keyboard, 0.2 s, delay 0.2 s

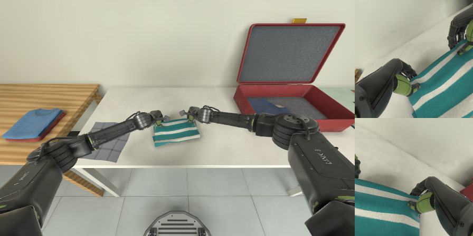R 74 569 534, -20 97 16, 0 -16 99, 11, tips 16 34 125, 21 59 126, 4 61 125, -13 55 122, -28 56 109. L -97 565 498, 19 97 17, -1 17 -99, 14, tips 17 -33 125, 21 -62 126, 3 -61 126, -13 -56 122, -28 -57 109. Base. Head 0 46. Camera 626, 0 72 69, 100 0 0

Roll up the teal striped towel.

R> r5 s1 x11 thumb 2 13 -5 index 0 -6 -2 middle 0 -4 -1 L> a1 r5 x14 thumb 3 -20 -10 index 0 11 -5 middle 1 6 -2
